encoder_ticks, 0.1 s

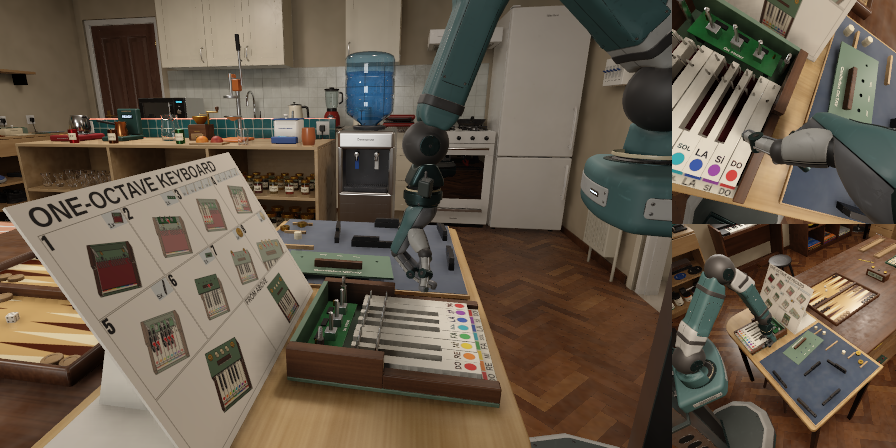R joints -22 37 125 19 30, 382 162 49, -60 8 -80, 79 -11 -60, 0, tips 74 40 109, 21 50 123, 6 40 64. Torso joints 635. Base. Camera 293 827 341, 37 -89 -28, -93 -38 -1
1799,2467,3468,2259,2391,0,74,40,109,21,50,123,6,40,64,635,0,0,2048

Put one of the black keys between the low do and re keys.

1877,2424,3543,2226,2540,0,74,40,109,21,49,123,6,40,64,635,0,0,2048
